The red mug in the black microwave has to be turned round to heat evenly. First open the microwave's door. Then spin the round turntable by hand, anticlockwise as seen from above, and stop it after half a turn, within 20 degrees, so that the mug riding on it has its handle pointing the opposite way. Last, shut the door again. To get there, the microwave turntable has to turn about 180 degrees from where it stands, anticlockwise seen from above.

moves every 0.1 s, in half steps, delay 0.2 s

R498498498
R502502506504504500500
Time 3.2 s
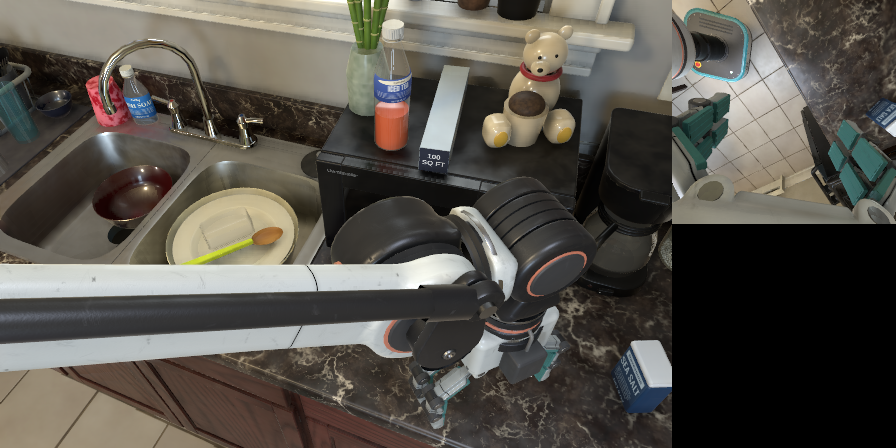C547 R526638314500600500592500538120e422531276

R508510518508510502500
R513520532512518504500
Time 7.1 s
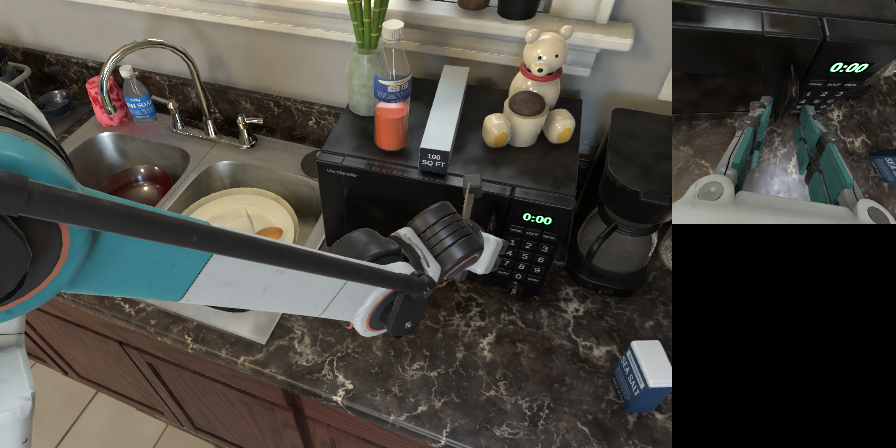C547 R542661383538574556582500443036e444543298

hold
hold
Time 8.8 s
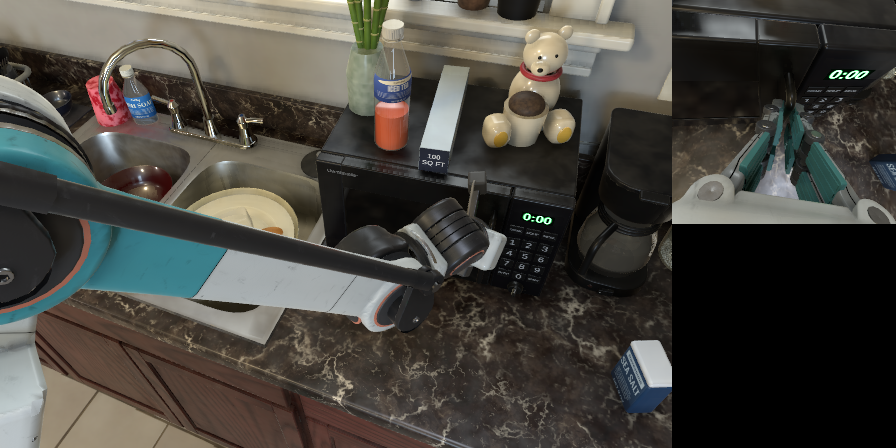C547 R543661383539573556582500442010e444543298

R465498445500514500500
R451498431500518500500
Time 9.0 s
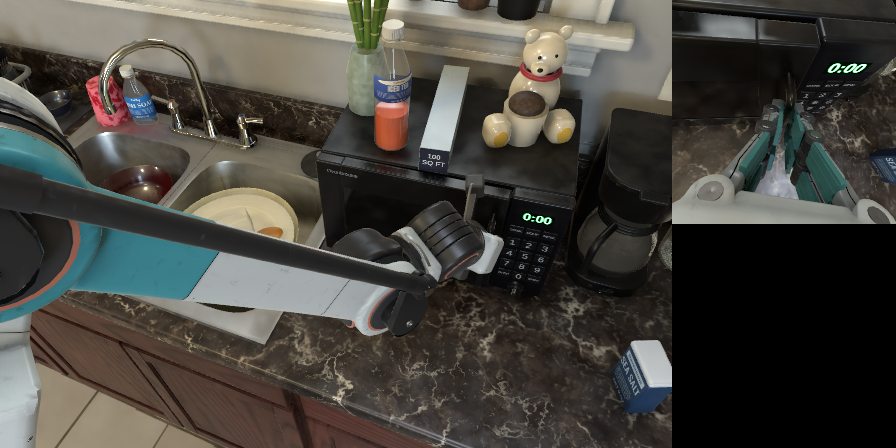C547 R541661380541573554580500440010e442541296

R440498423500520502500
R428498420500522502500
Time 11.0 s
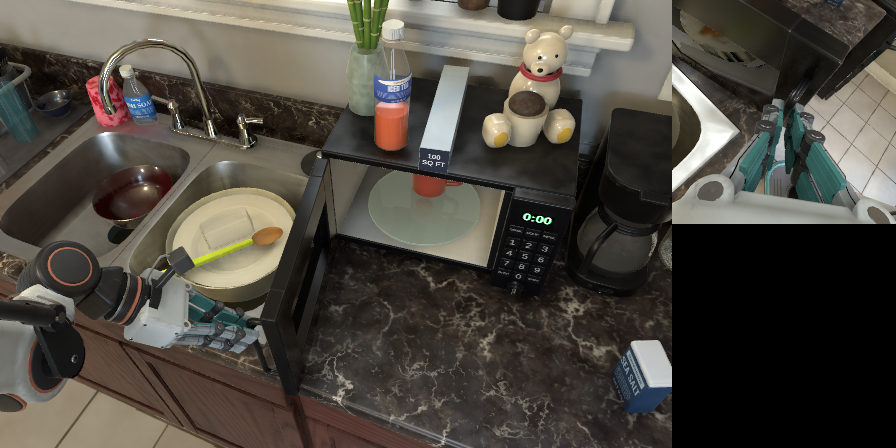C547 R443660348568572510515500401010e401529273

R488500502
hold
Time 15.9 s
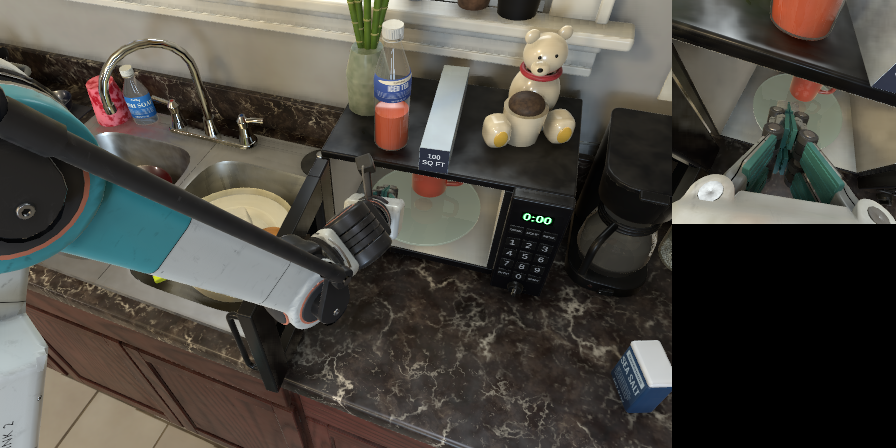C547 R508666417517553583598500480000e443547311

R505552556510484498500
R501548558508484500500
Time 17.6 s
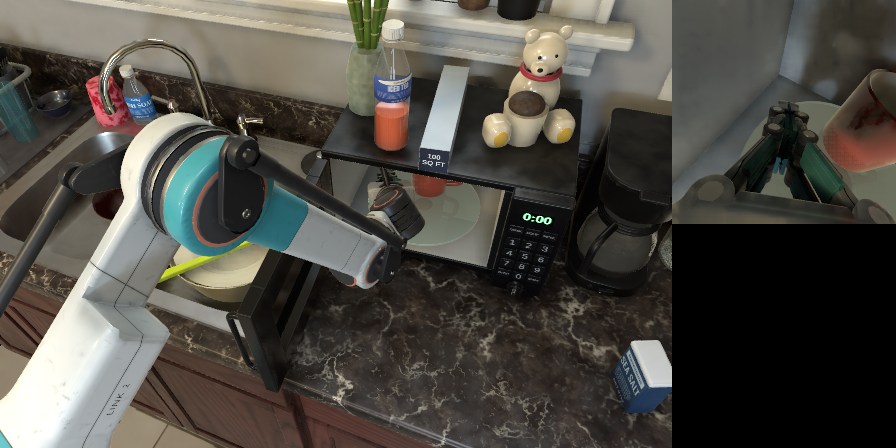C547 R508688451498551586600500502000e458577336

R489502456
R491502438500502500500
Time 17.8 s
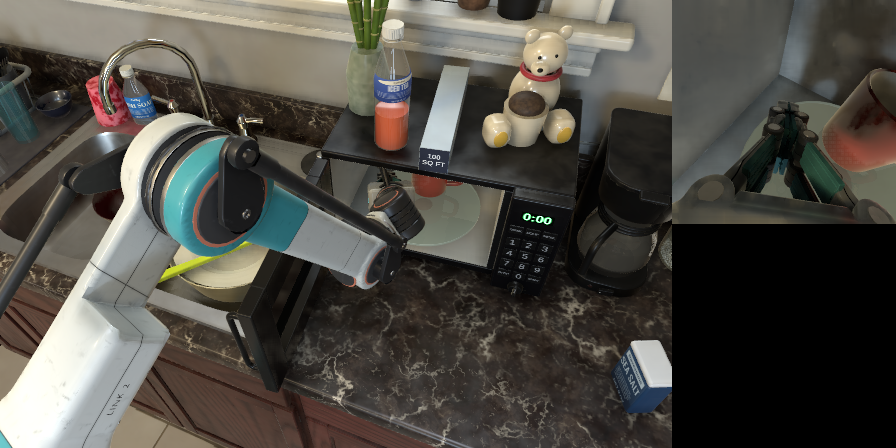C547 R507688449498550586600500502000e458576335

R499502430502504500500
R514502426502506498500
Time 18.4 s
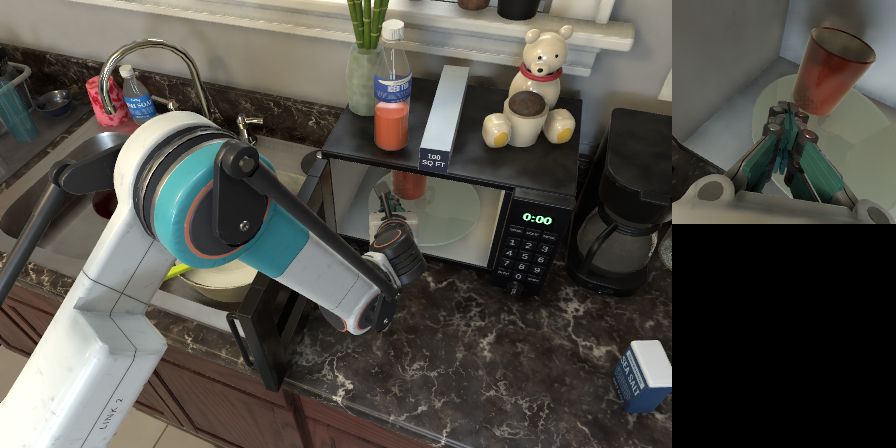C547 R511688429502547588600500497000e462571327

R565502465504512498500
R570502479504516498500
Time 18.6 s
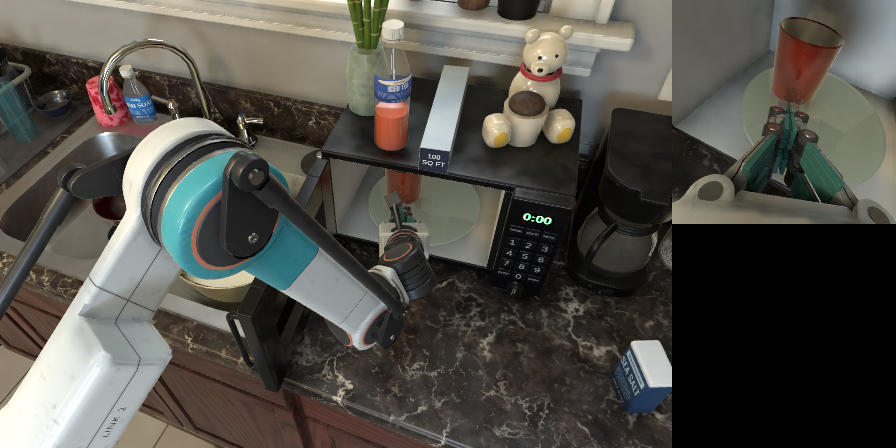C547 R517688424506546589600500494000e464572324

R574502492504516498500
R572502508504518498500
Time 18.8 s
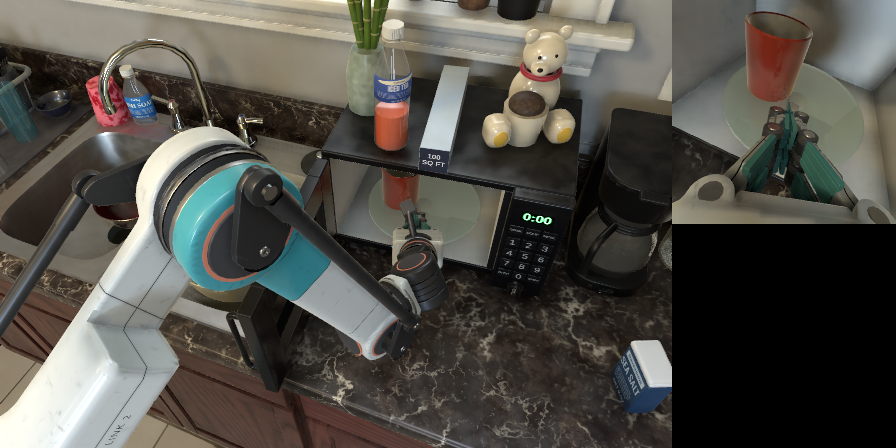C547 R524688421511544589599500488000e467573323

R572502522506520498500
R561502535506520498500
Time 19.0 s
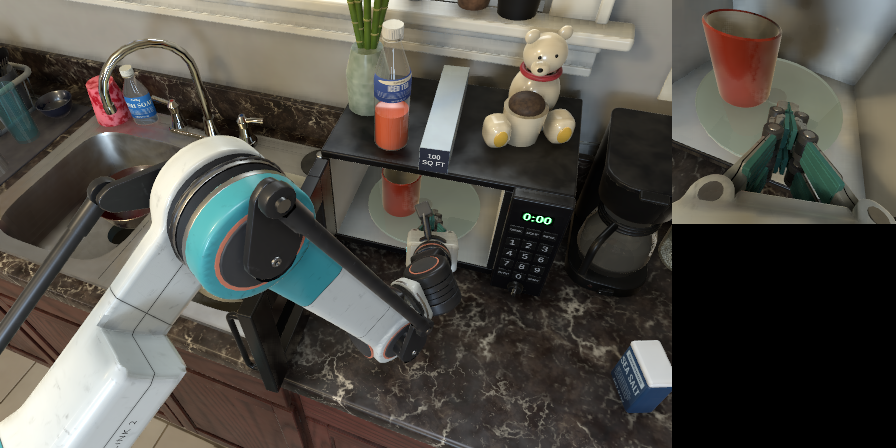C547 R532688422516542589598500482000e469575323

R553500543506522498500
R537500541504520498500
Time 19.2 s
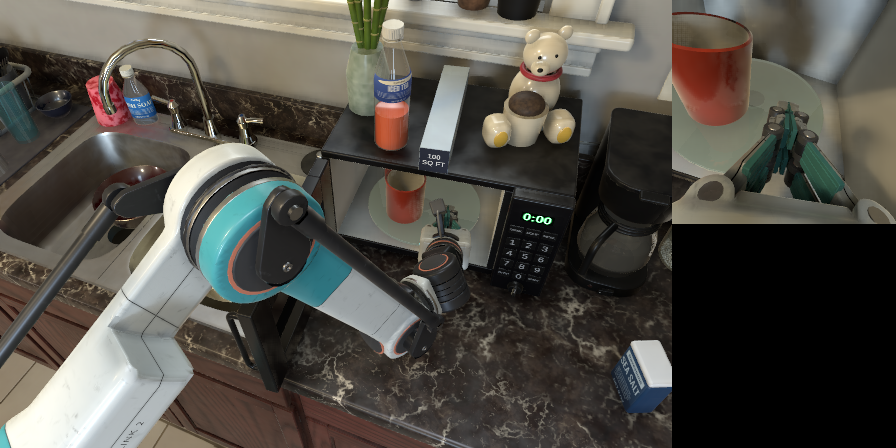C547 R540688425523540589597500475000e470578324

R523500532504514498500
R510500516502508500500
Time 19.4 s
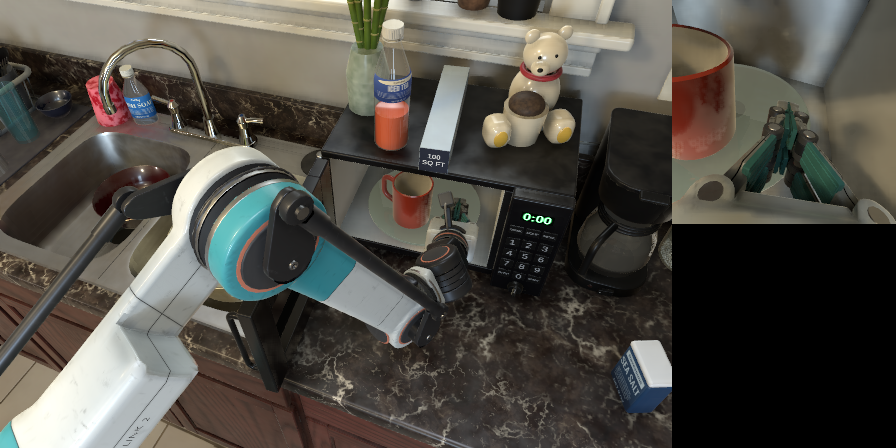C547 R544688430530538588595500468000e470581327

R502500504
hold
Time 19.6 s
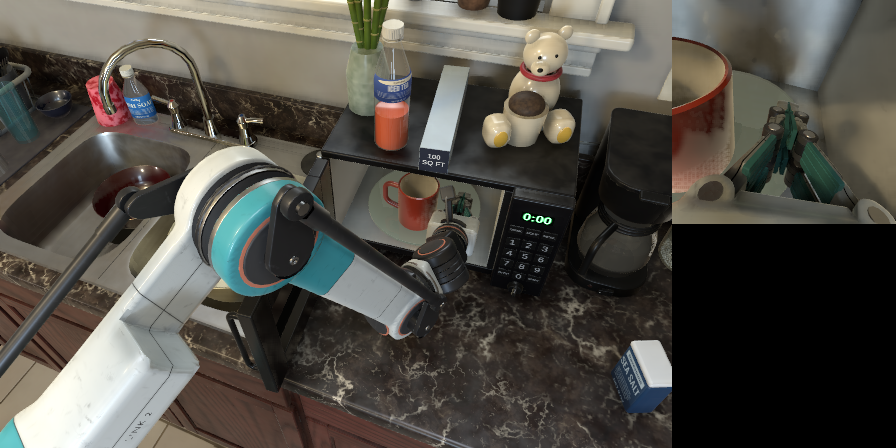C547 R546688432533537587594500465000e469582328

hold
R498482492
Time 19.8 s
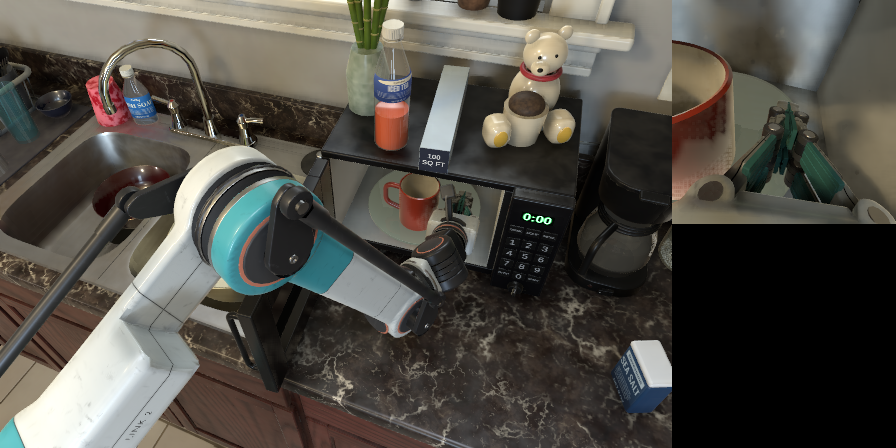C547 R546689433533537587594500465000e469582329

R494464482
R483448460498504500500
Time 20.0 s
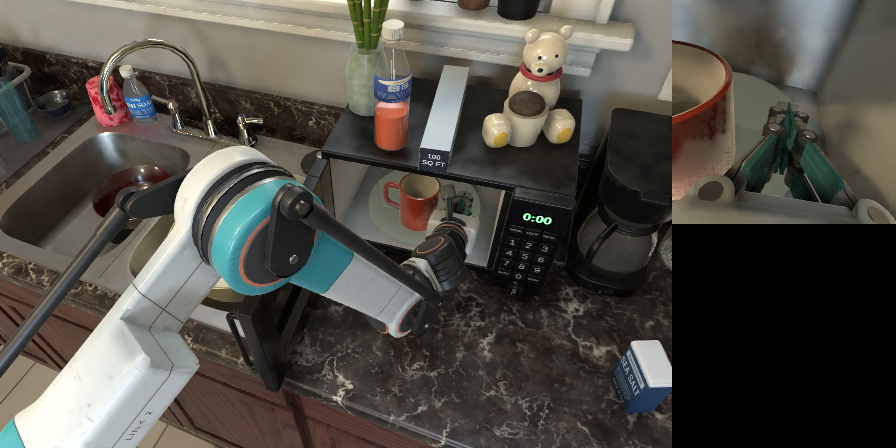C547 R545687432533537587594500465000e469581328

R473440441498506500500
R459436431496506502500
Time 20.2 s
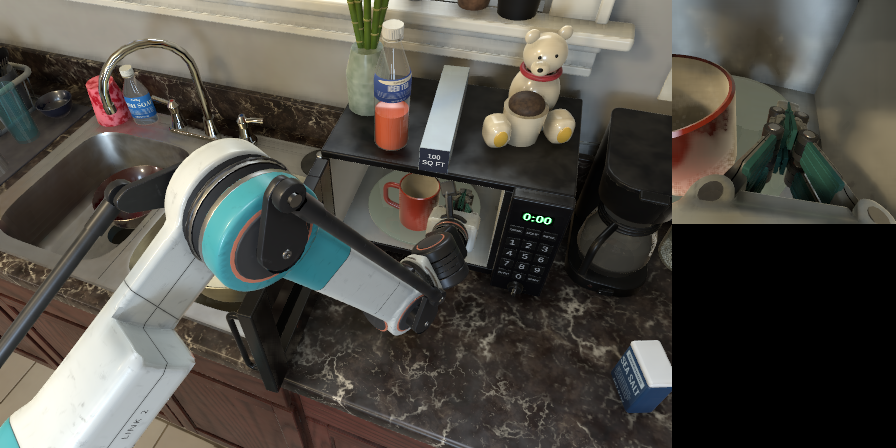C547 R544683429534538586593500464000e466575325

R449436431494508504500
R437440437490510504500
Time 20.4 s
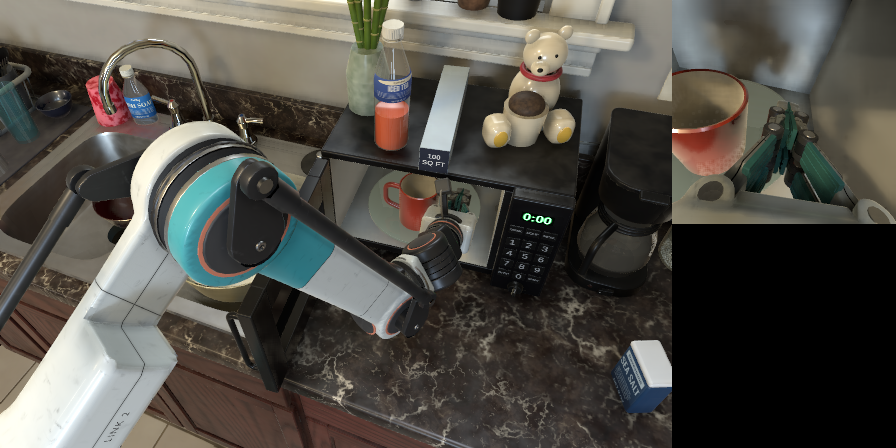C547 R538674419536540584592500461000e462566321

R427444442488510504500
R421446448488512506500
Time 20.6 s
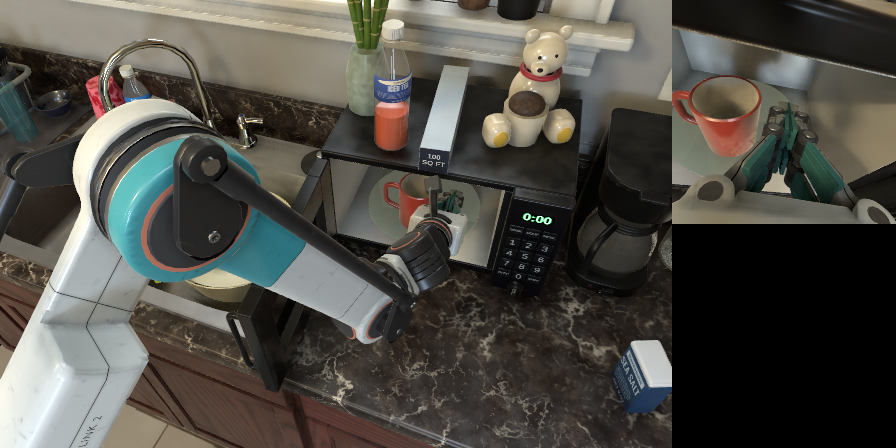C547 R531668413538544581590500457000e455557316

R417446452488512508500
R415444458488512508500
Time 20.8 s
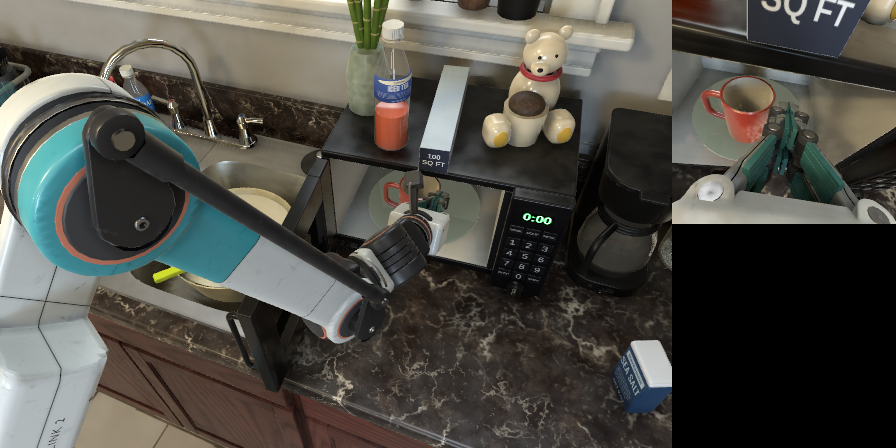C547 R522662408541549577588500453000e446549310

R415442464488512506500
R417436470490512506500
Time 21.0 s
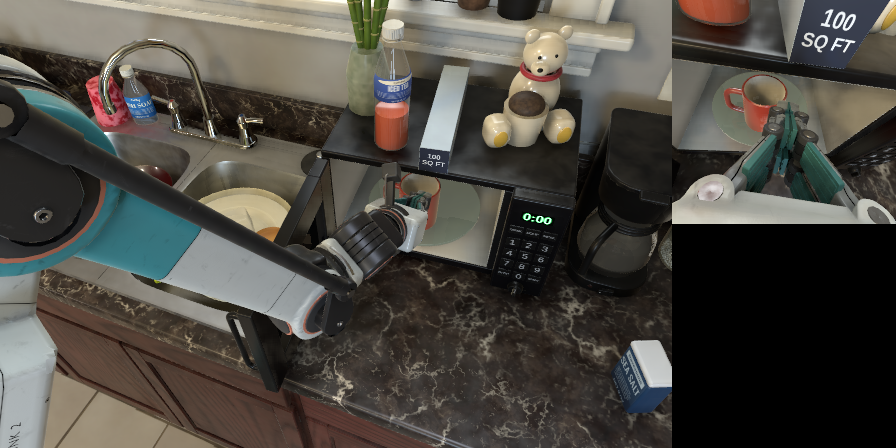C547 R515658404542553574587500450000e436542304

R418432476492512506500
R416432480494512506500
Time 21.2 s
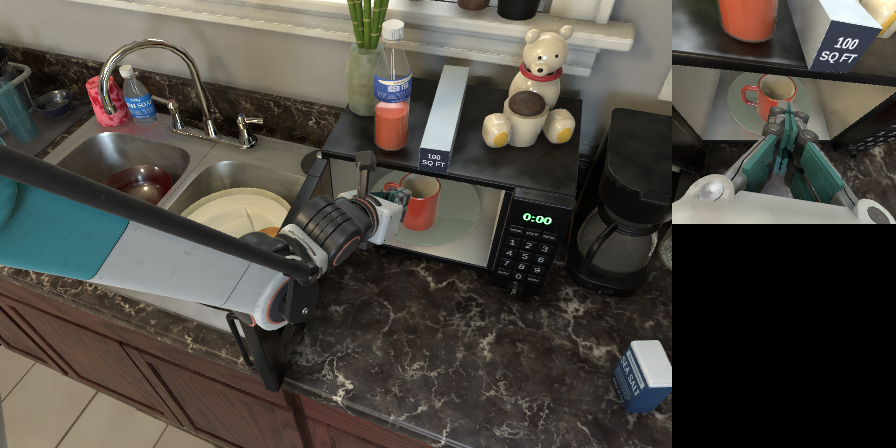C547 R504649401545558568584500445000e426536297

R416434484494512504500
R414436484494512504500
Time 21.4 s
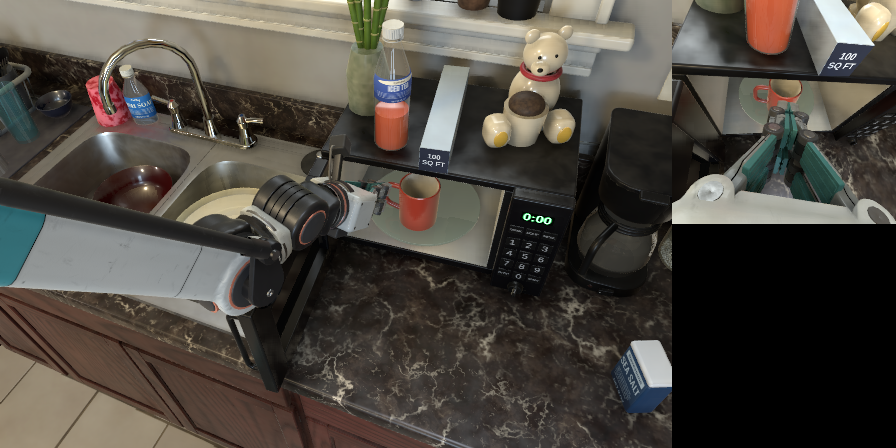C547 R494642399547561564581500441000e416532288

R410442484494514506500
R404456482494514508500
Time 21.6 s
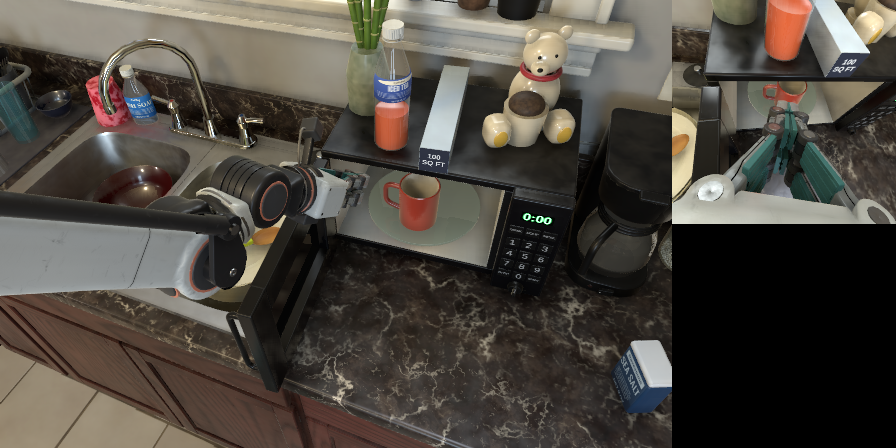C547 R487637398548563561579500438000e408529280

R400470480492514508500
R400496476492514506500
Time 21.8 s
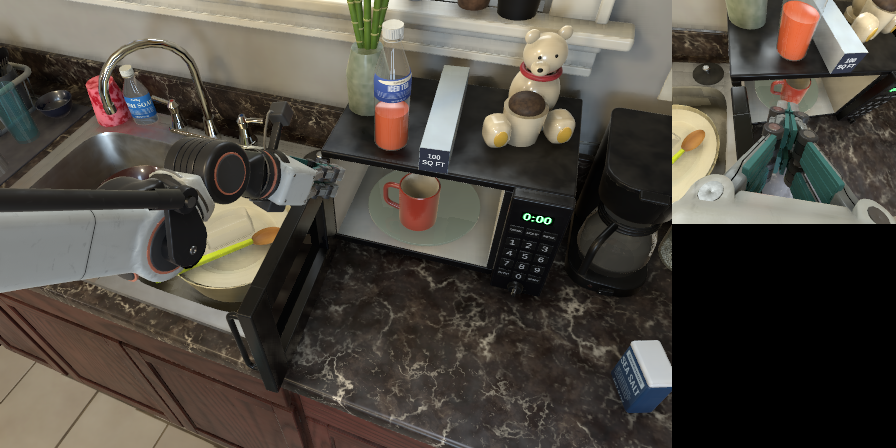C547 R474631395550567555574500433000e402529271

R403520474494514506500
R411542468496514508500
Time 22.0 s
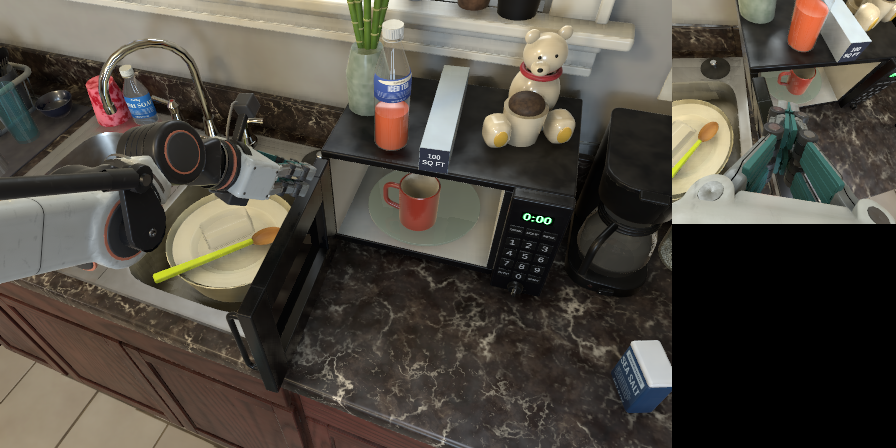C547 R466631393552569551571499429000e400529266

R423556460496512508500
R449560453494510506500
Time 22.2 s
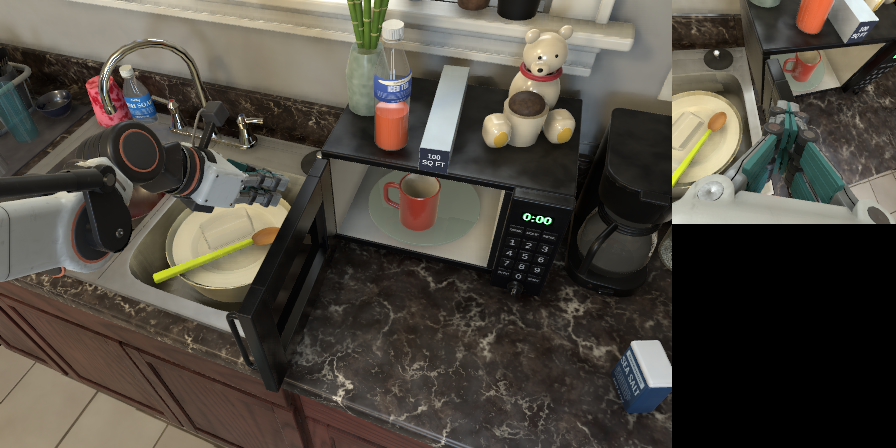C547 R456635390553570547567500425000e400529264

R475558449496508506500
R501546452498506506500
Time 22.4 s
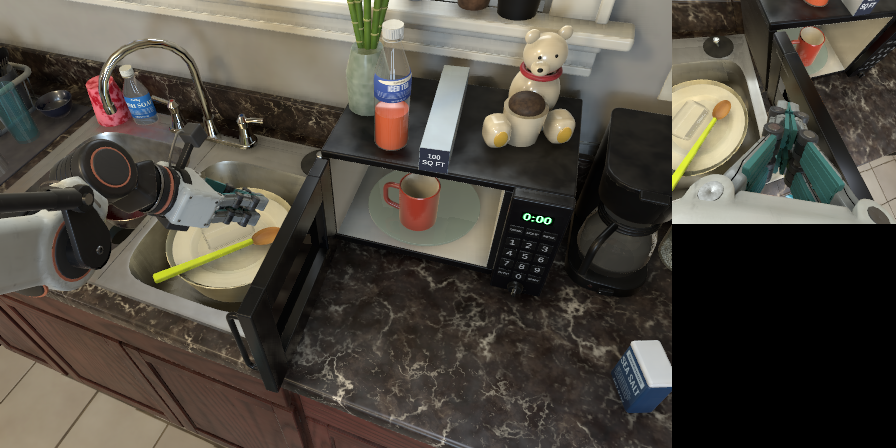C547 R450642385554572544563499423000e400529265

R523530456498504504500
R539514465
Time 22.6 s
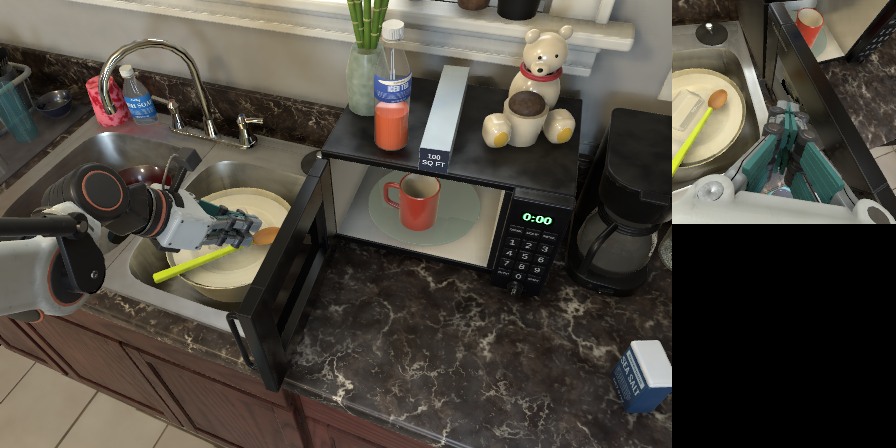C547 R450648379554573542561500421000e400529266

R549502473500502500500
R560498477500502498500
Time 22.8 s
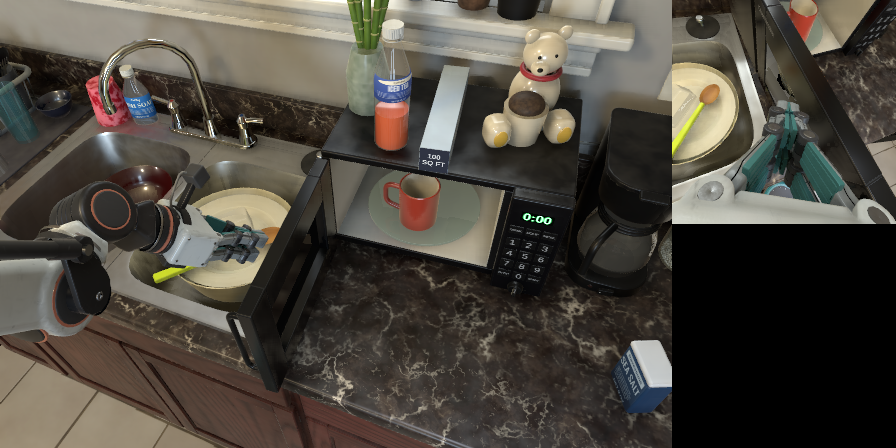C547 R453649376554574542561500421000e400529266

R572498480500502498500
R582498484
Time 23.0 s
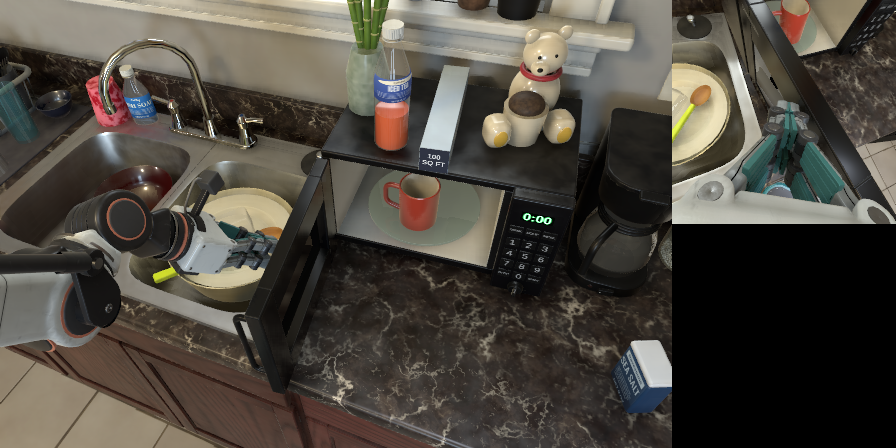C547 R460649374554573541561500420000e400529265

R588498490502500498500
R590498500502500496500
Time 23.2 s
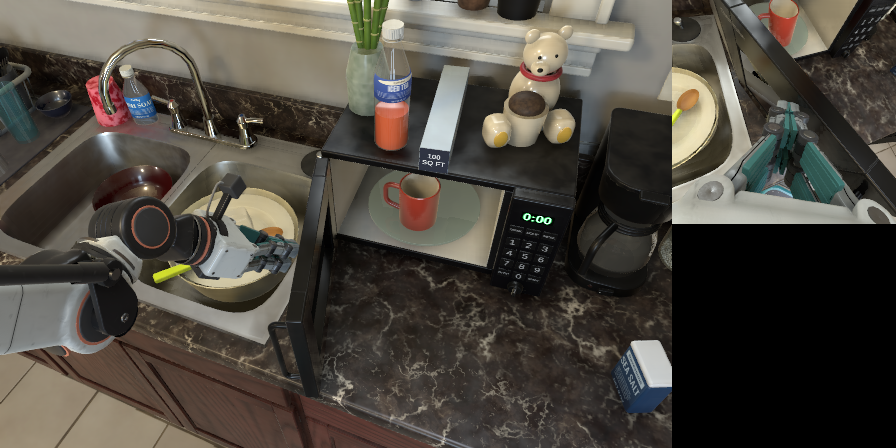C547 R471649372554573542560500420000e400529267

R590498510
R588498520500498498500
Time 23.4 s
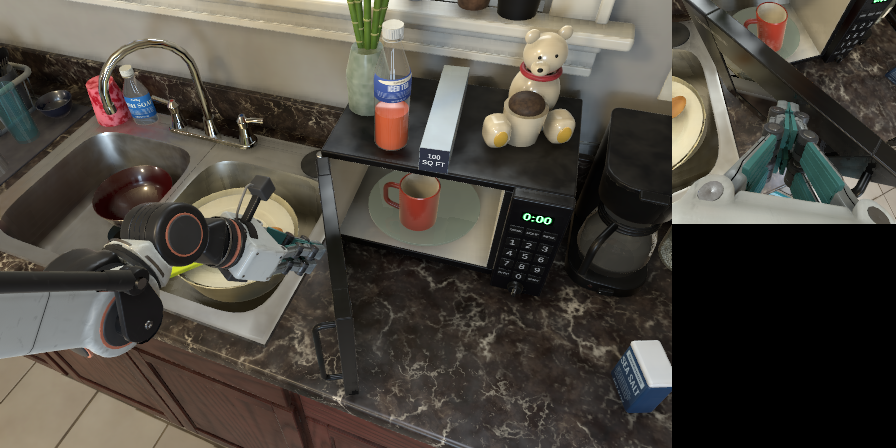C547 R478649372555572542561501421000e402529271

R585496528502496498500
R581496536502496496500
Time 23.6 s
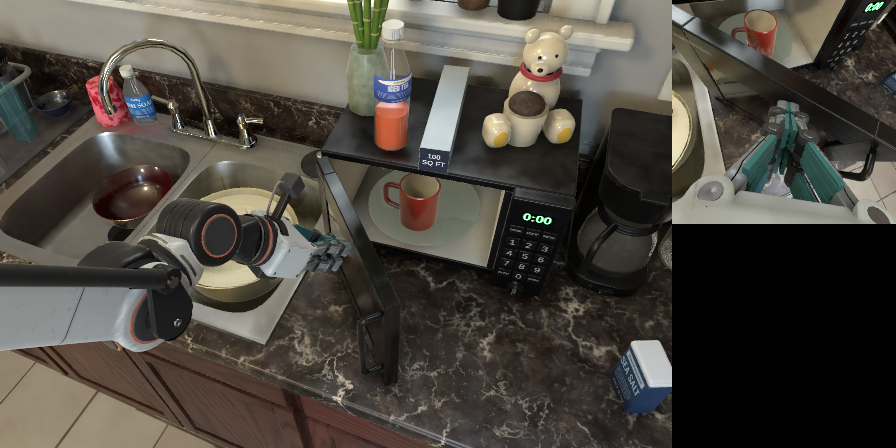C547 R488650374555572543561500421000e406529276

R577496544
R569498549502496498500
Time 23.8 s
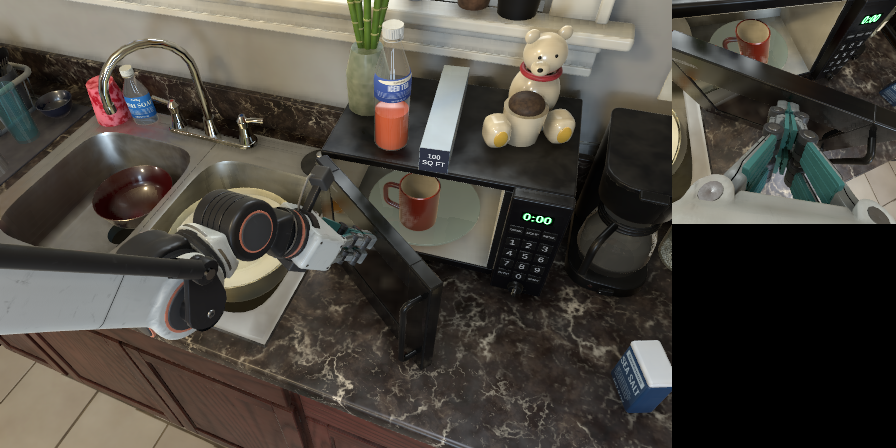C547 R497649378555571544563500422000e411530282

R559498551502494498500
R545496547
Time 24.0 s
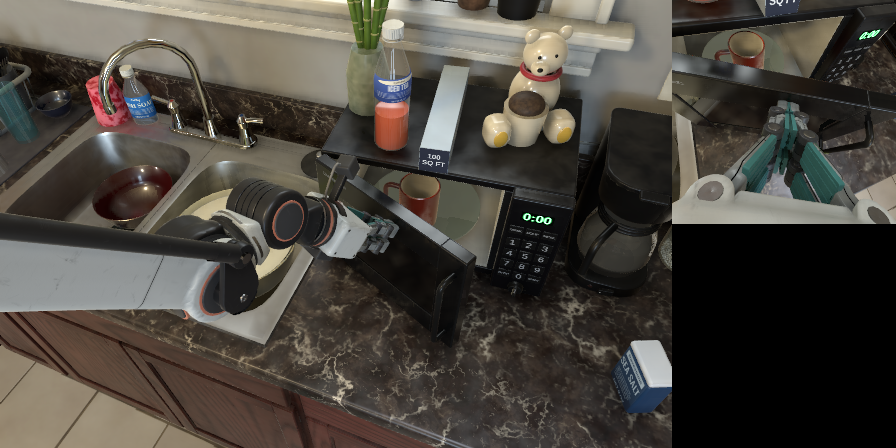C547 R506650384554571545564500423000e416531287

R533494541502496498500
R523496532502496498500
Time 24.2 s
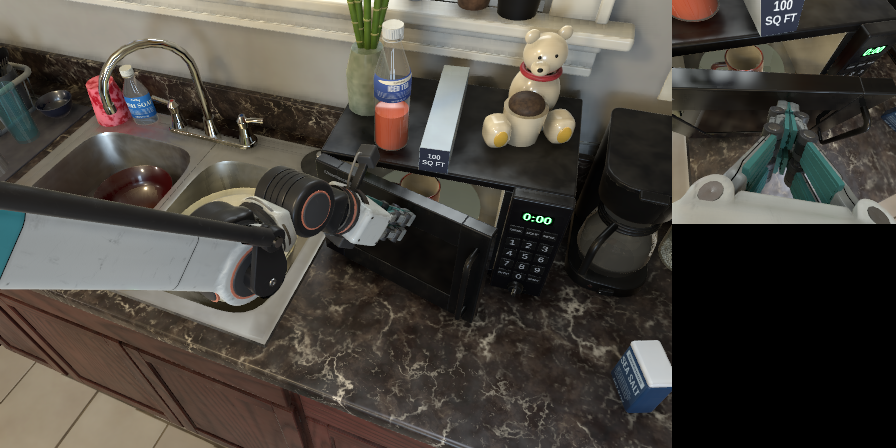C547 R512650391554570547565500424000e420533292

R517496526500496498500
R514496522
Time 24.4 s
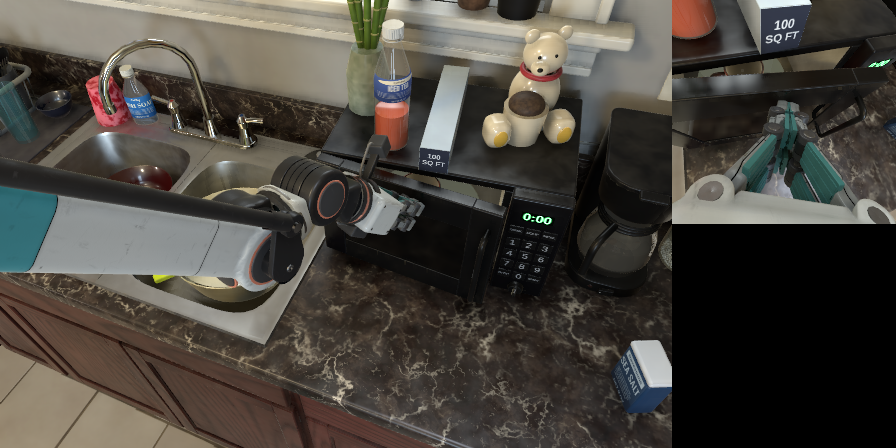C547 R514650393553570548566500425000e422534294

R510496518502498498500
R504496508
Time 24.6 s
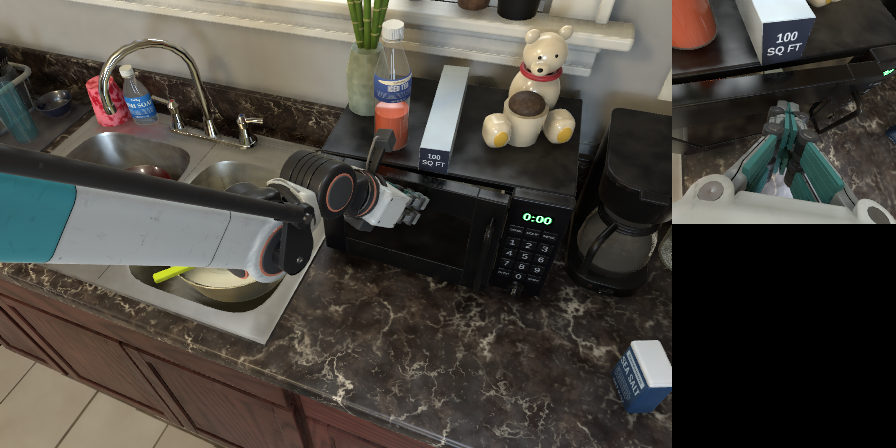C547 R516650396553570548567500426000e424535296

R500496500
R500496498500500500500
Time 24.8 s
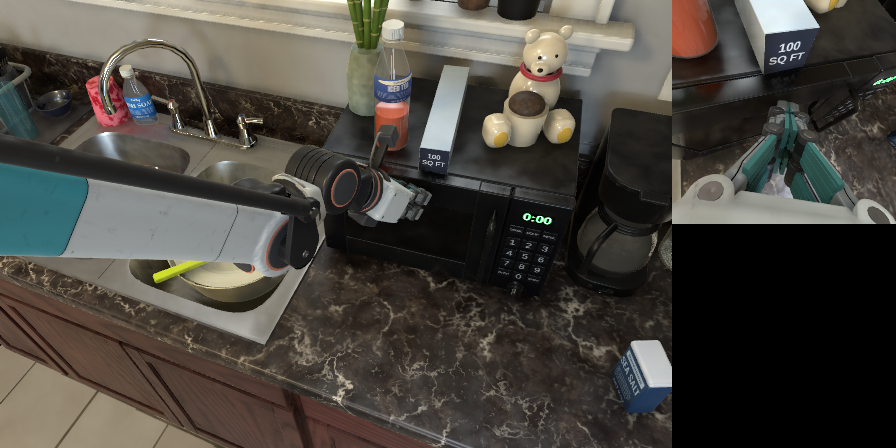C547 R517650398553569549568500426000e425535297

hold
R498498494500500500540
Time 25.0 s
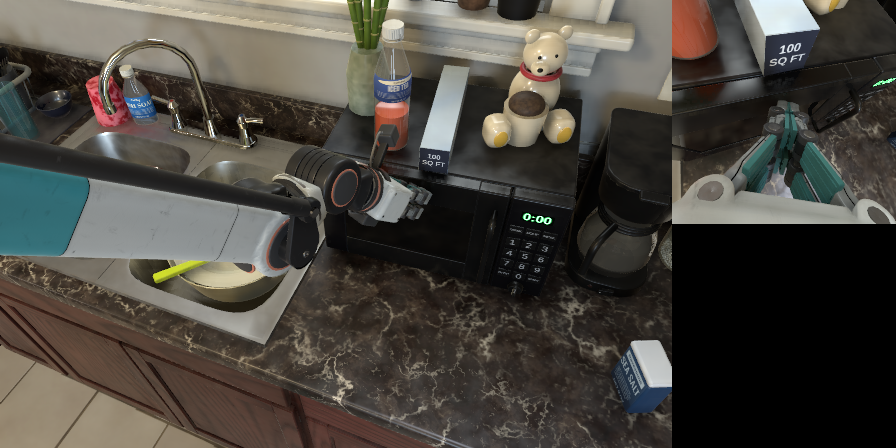C547 R517649398553569549568500426000e425535297

R491494474500500500540
R483490450500500500540
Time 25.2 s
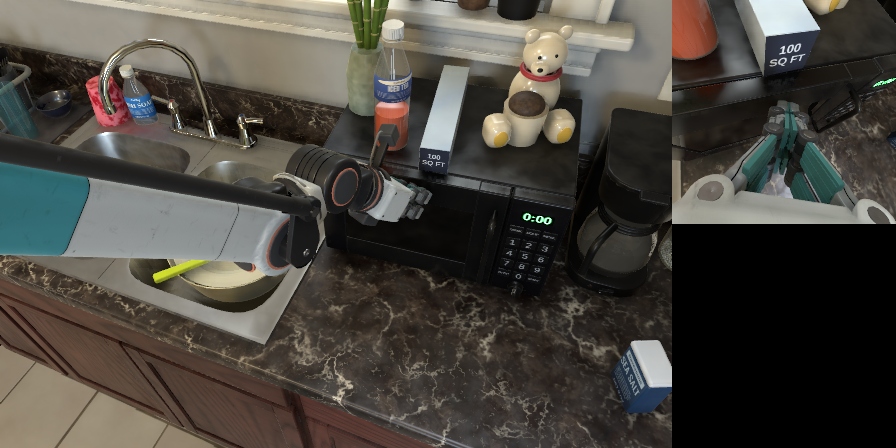C547 R517650398553569549568500426000e425535297

R474484423500500500540
R468482409500500500540
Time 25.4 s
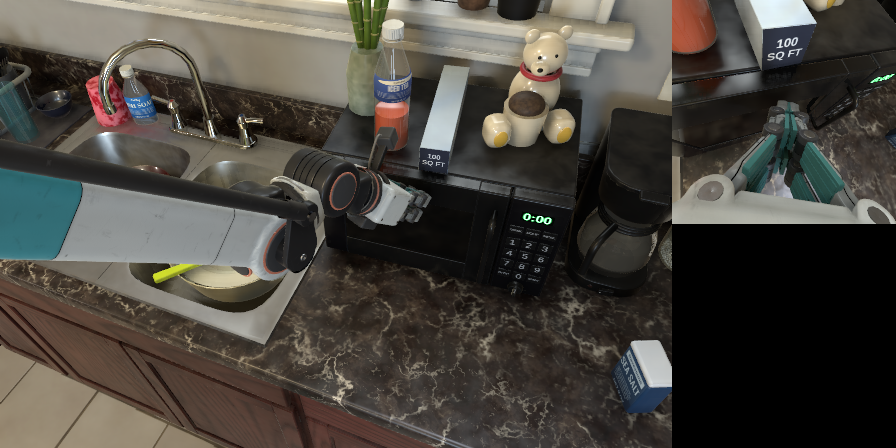C547 R514648391553569549568500426020e422534293

R468482403500500500540
R470484411500500500540
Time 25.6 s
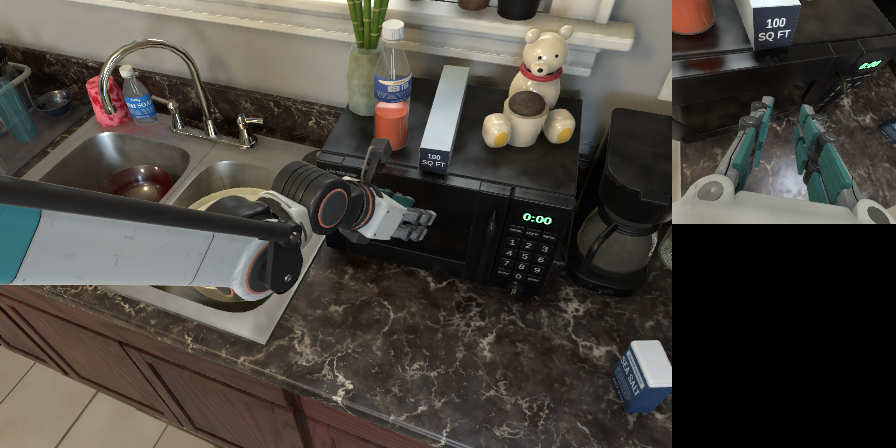C547 R510647380553569549568500426052e417531286

R477486432500500500540
R485490454500500500537
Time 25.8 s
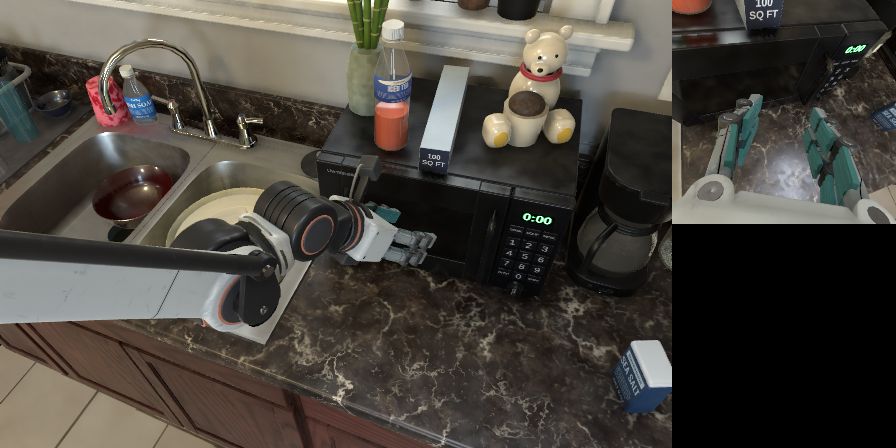C547 R508645373553569549568500427083e412530279

R493494476
hold
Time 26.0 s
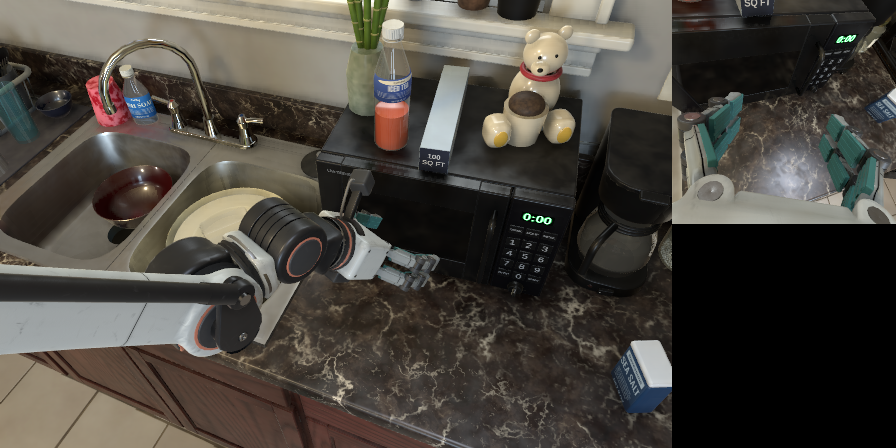C547 R506645368553569549568500427110e408529275

hold
hold
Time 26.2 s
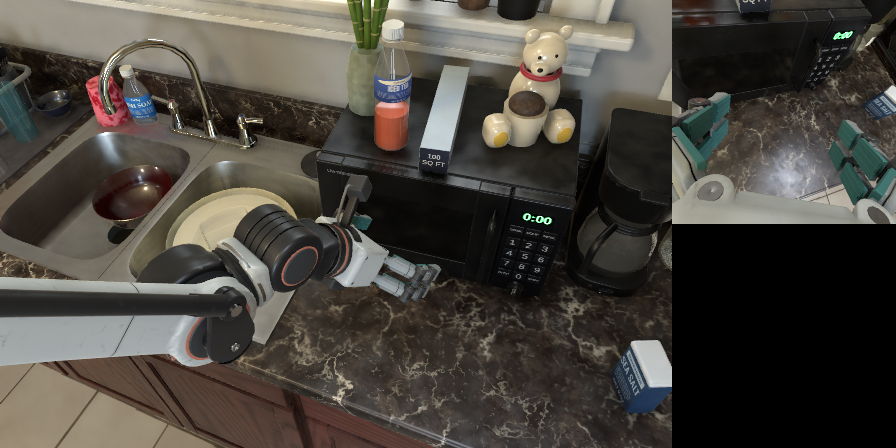C547 R506644367553569549568500427120e407529275

hold
hold
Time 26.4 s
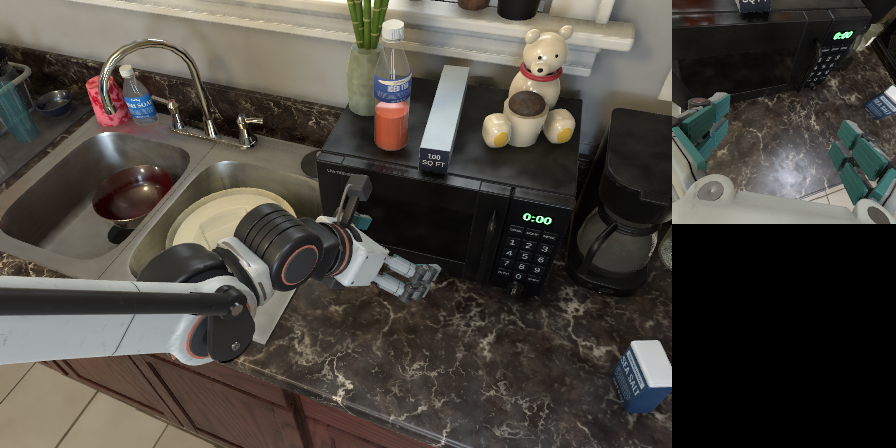C547 R506644367553569549568500427120e407529275

hold
hold
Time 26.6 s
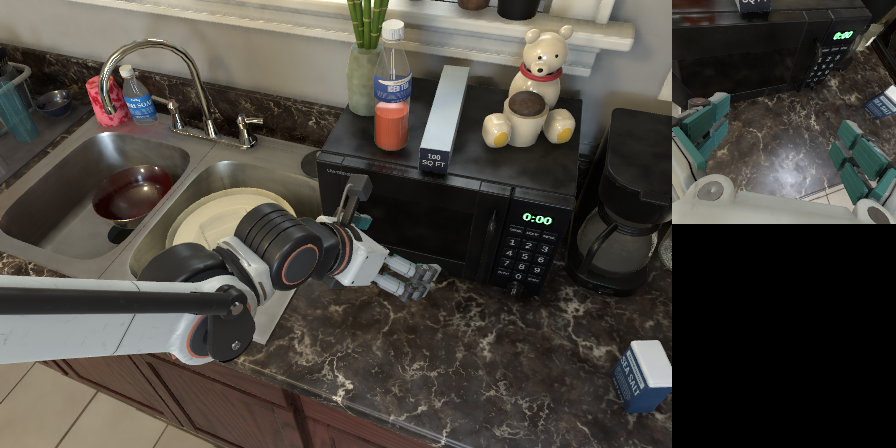C547 R506644367553569549568500427120e407529275

hold
hold
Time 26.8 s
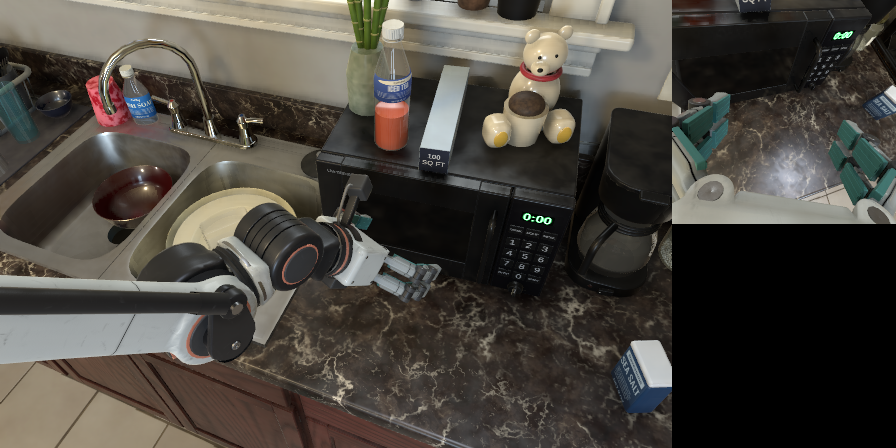C547 R506644367553569549568500427120e407529275

hold
hold
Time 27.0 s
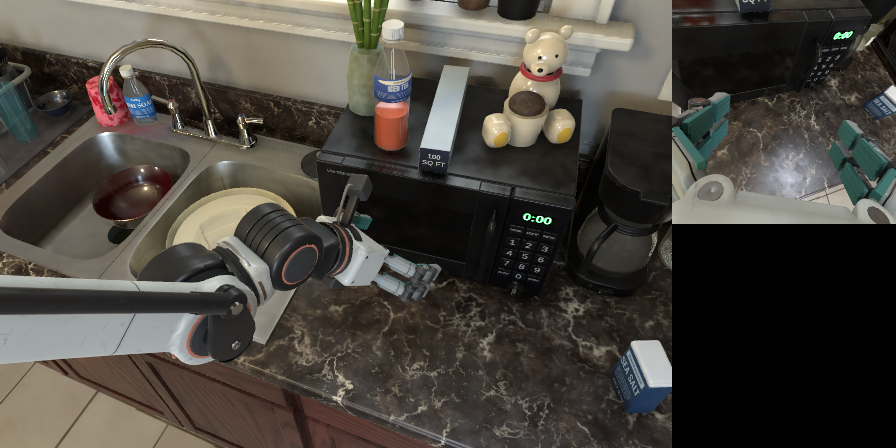C547 R506644367553569549568500427120e407529275

hold
